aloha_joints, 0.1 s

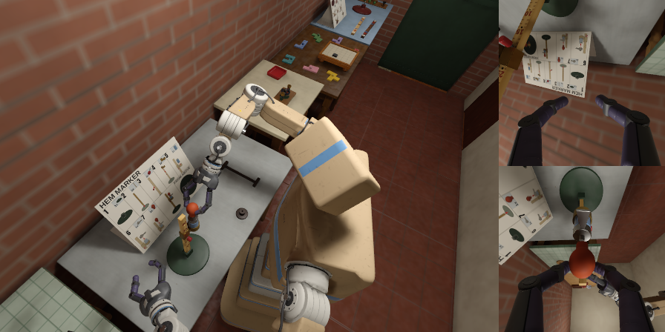R joints 105 14 -80 102 -61 1 25, 403 60 338, 21 62 -75, -93 36 3, 30, tips 0 -24 146, 0 23 147. L joints 32 74 -30 121 -35 -6 9, 476 278 275, 69 -57 -45, 49 82 -28, 42, tips 0 29 146, 0 -29 146. Torso joints 503. Base. Camera 203 425 1121, 6 -60 -79, -96 -24 11
[0.551, 1.287, -0.515, 2.114, -0.606, -0.101, 0.156, 0.33, 0.000, 0.029, 0.146, 0.000, -0.029, 0.146, 1.825, 0.250, -1.401, 1.775, -1.065, 0.022, 0.429, 0.24, 0.000, -0.024, 0.146, 0.000, 0.023, 0.147, 0.503, 0.000, 0.000, 0.000]

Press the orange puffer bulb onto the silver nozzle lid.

[0.550, 1.287, -0.515, 2.114, -0.606, -0.101, 0.156, 0.34, 0.000, 0.029, 0.146, 0.000, -0.029, 0.146, 1.833, 0.238, -1.404, 1.758, -1.076, 0.037, 0.432, 0.12, 0.000, 0.001, 0.135, 0.000, -0.014, 0.129, 0.503, 0.000, 0.000, 0.000]
